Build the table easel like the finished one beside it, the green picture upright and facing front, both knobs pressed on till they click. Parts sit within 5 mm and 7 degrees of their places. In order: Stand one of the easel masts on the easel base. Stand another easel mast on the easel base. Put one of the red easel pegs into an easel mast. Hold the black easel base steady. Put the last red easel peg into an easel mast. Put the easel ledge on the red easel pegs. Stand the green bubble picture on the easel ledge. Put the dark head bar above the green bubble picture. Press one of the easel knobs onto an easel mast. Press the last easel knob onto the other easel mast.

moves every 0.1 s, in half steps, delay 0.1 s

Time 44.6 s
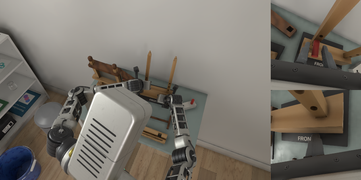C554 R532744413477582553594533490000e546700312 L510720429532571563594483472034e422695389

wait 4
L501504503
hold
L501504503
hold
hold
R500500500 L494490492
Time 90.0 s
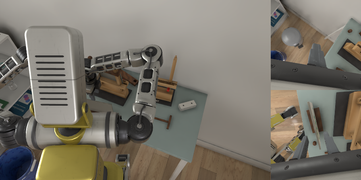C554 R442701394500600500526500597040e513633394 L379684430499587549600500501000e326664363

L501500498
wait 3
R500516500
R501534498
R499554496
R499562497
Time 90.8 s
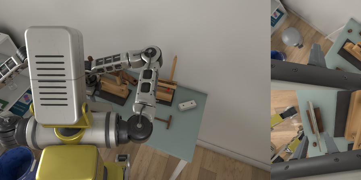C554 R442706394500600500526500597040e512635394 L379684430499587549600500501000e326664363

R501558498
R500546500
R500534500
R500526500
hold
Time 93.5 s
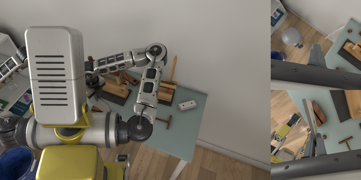C554 R446697386500600501565500576005e517629391 L379684430499587549600500501000e326665363

R525458481500538500500
R525458483500536500500
R528460486498536499500e527468475
R529462489498538499500
R530464491500538500500
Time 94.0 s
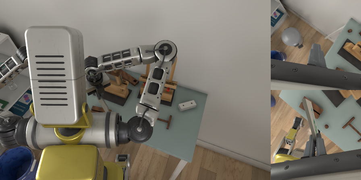C554 R453686381500600501587500549005e525621386 L379684430499587549600500501000e326664363

R532466494500538500500
R533468496498538499500
R534470499498538499500
R535472501500536500500
R537474504500536500500
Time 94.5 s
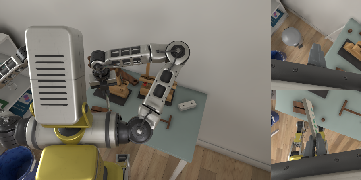C554 R462677380500600500599500516005e534616378 L379684430499587549600500501000e326664363

R538476506498538499500
R539480509498538499500
R540482513498536499500
R541482516498536499500
R540484518498538499500
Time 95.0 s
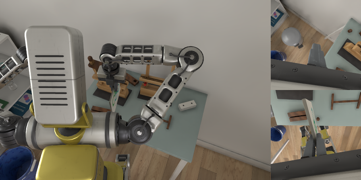C554 R472671382499600499598500481005e544616371 L379684430499587549600500501000e326664363

R542486520498538499500
R543490523498538499500e529506472
R544492525498538499500e529508472
R545494528498538499500e525512477
R547496531498536499500e522514480
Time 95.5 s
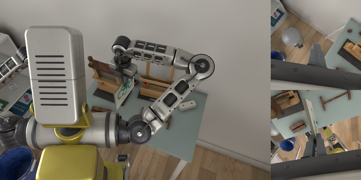C554 R484668387499600497585500448005e552618363 L379684430499587549600500501000e326665363

R545498534496536499500
R547500537496538499500
R546502539496538499500
R548506539496538499500
R549508542497536497500
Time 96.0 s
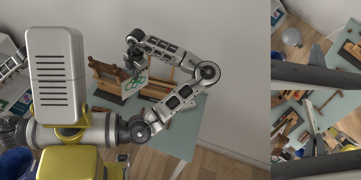C554 R496668396498600495562497422005e556622359 L379684430499587549600500501000e326665363

R549510544497536497500
R549512548497538497500
R548514550496538499500
R548516552496536499500
R548518552497536497500e494500511
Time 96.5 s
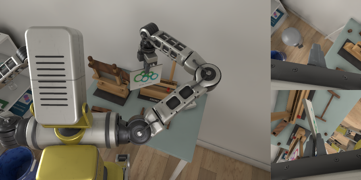C554 R510671409497600492532493405005e558626359 L379684430499587549600500501000e326665363

R548520552495538496500
R545520553495538496500
R543524555495536496500
R541524554497536497500
R535524546497536497500
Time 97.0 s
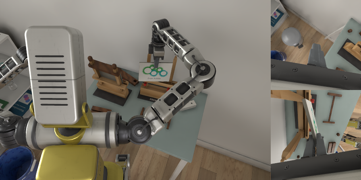C554 R522676423496599488497488401005e555627364 L379684430499587549600500501000e326664363

R529524539495534496500
R520518528495526496500
R511512516497516497500
R504504506501508498500
hold
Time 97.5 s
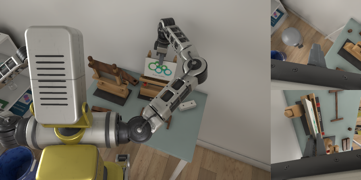C554 R529682432495599485471484406005e551629371 L379684430499587549600500501000e326664363

hold
hold
R499506504
R499512508498500499500
R500516506
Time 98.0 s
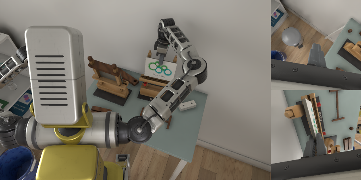C554 R529683432495599485470485406005e551629371 L379684430499587549600500501000e326664363

R499518502
R499520497
R499518497
R501514498499502502500
R501512498
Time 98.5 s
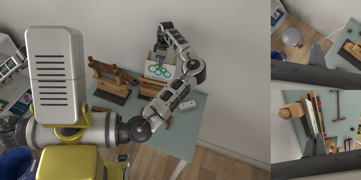C554 R529687432495599484470484406005e551630372 L379684430499587549600500501000e326664363

R499510497497500501500
R499508497
R500506500498500499500
R500506500
hold
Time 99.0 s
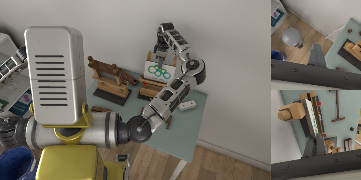C554 R529689432494598483470482407005e551631372 L379684430499587549600500501000e326664363

hold
R500504500
R500502500500500500521
hold
hold
hold
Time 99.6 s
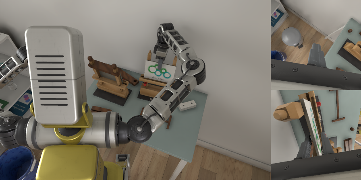C554 R529689432494598483470482407026e551631372 L379684430499587549600500501000e326664363

R500498500
hold
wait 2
R501484503
R502466507
R501450509
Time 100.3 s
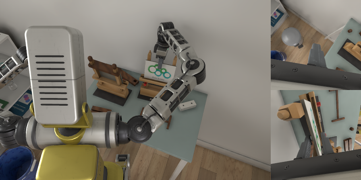C554 R529686433494598483469482407026e550631372 L379684430499587549600500501000e326664363

R500446506
R491450497
R477456486e494474494
R451456471
R426456464498500499540
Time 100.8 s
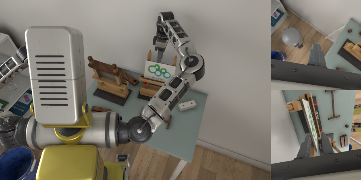C554 R526673432494598483469482407026e548626372 L379684430499587549600500501000e326665363

R407472469498500499540
R396494482497502501540
R398524501493508502511
R409548520491514501500
R426568538492518499500
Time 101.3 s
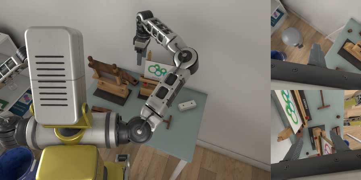C554 R501672427494598479466479408070e542621375 L379684430499587549600500501000e326665363

R440578547494520498500
R454586554499518496500
R466590558504518495500
R473592561508518494500
R479592563511516493500
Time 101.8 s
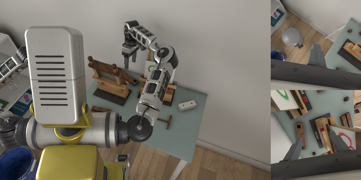C554 R487694441493597478450478416070e526630389 L379684430499587549600500501000e326665363

R485594563515514492500
R490596560517514493500
R496596556519514494500
R499592548519514494500
R501574534516510495500
